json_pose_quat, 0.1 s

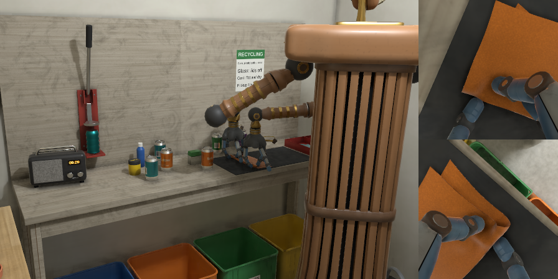R 321 444 19, 3 -2 -100, -58 81 -3, 23, tips 0 -20 179, 146 0 158, 0 22 179, -146 0 157. L 450 577 20, 3 -2 -100, 40 -91 4, 23, tips 0 20 179, 145 0 158, 0 -23 179, -146 0 157. Base. Camera -1852 337 739, 95 16 -26, 17 -99 1
{"right": {"position": [0.321, 0.444, 0.019], "rotation": [0.011, -0.307, 0.952, -0.013], "gripper": 0.023, "thumb": [0.000, -0.020, 0.179], "index": [0.146, 0.000, 0.158], "middle": [0.000, 0.022, 0.179], "ring": [-0.146, 0.000, 0.157]}, "left": {"position": [0.450, 0.577, 0.020], "rotation": [0.016, 0.978, 0.207, 0.015], "gripper": 0.023, "thumb": [0.000, 0.020, 0.179], "index": [0.145, 0.000, 0.158], "middle": [0.000, -0.023, 0.179], "ring": [-0.146, 0.000, 0.157]}, "base": [0.000, 0.000, 0.000]}

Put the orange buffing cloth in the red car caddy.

{"right": {"position": [0.324, 0.440, 0.016], "rotation": [0.011, -0.307, 0.951, -0.015], "gripper": 0.014, "thumb": [0.000, -0.015, 0.176], "index": [0.142, 0.000, 0.161], "middle": [0.000, 0.013, 0.175], "ring": [-0.143, 0.000, 0.160]}, "left": {"position": [0.452, 0.573, 0.017], "rotation": [0.018, 0.978, 0.207, 0.015], "gripper": 0.013, "thumb": [0.000, 0.014, 0.176], "index": [0.142, 0.000, 0.161], "middle": [0.000, -0.012, 0.174], "ring": [-0.142, 0.000, 0.161]}, "base": [0.000, 0.000, -0.001]}
